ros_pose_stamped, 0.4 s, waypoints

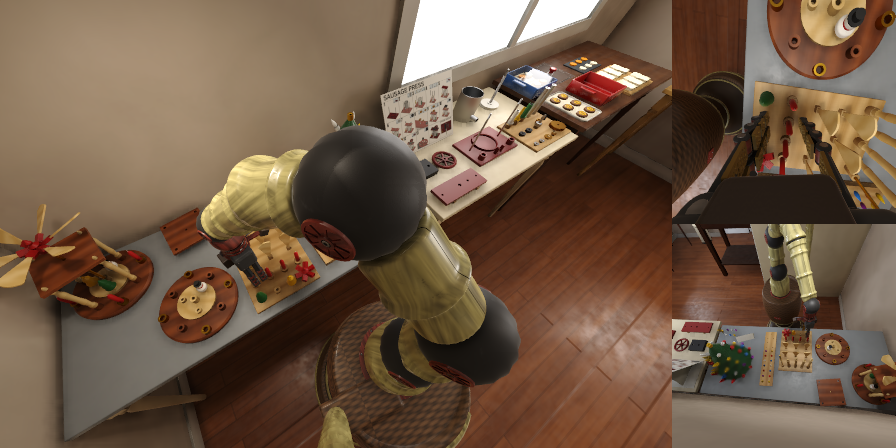R 400 290 875, 0 0 -100, 94 35 0, 48. Base. Camera 40 168 1590, 50 -21 -84, -38 -92 0
pose: {position: {x: 0.3999, y: 0.2901, z: 0.8747}, orientation: {x: -0.568, y: -0.823, z: -0.002, w: 0.001}}
gripper: {position: 0.0477}
base: {forward: 0.0000, left: 0.0000, turn_left: 0.000}

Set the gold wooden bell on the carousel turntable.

pose: {position: {x: 0.3759, y: 0.2061, z: 0.8538}, orientation: {x: -0.631, y: -0.776, z: 0.002, w: -0.005}}
base: {forward: -0.0001, left: -0.0001, turn_left: 0.000}
